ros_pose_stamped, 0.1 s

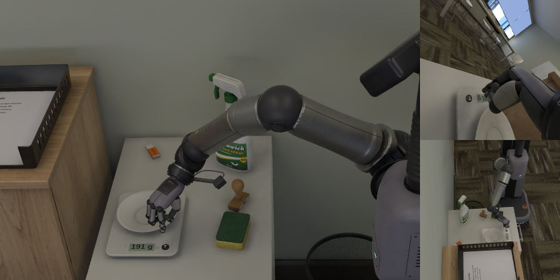R 575 -145 75, 17 20 -97, 62 74 26, 0, tips 18 37 68, 14 40 104, 5 37 62, -8 34 55. Camera 310 984 1158, 10 -80 -59, -99 -7 -7
pose: {position: {x: 0.5754, y: -0.1446, z: 0.0751}, orientation: {x: 0.341, y: 0.931, z: 0.123, w: 0.045}}
gripper: {position: 0.0000}
thumb: {thumb_x: 0.0179, thumb_y: 0.0368, thumb_z: 0.0676}
index: {index_x: 0.0145, index_y: 0.0398, index_z: 0.1045}
middle: {middle_x: 0.0047, middle_y: 0.0365, middle_z: 0.0625}
ring: {ring_x: -0.0084, ring_y: 0.0342, ring_z: 0.0553}

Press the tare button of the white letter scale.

pose: {position: {x: 0.5739, y: -0.1434, z: 0.0382}, orientation: {x: 0.341, y: 0.931, z: 0.123, w: 0.046}}
thumb: {thumb_x: 0.0183, thumb_y: 0.0368, thumb_z: 0.0675}
index: {index_x: 0.0141, index_y: 0.0407, index_z: 0.1051}
middle: {middle_x: 0.0047, middle_y: 0.0365, middle_z: 0.0624}
ring: {ring_x: -0.0084, ring_y: 0.0342, ring_z: 0.0552}
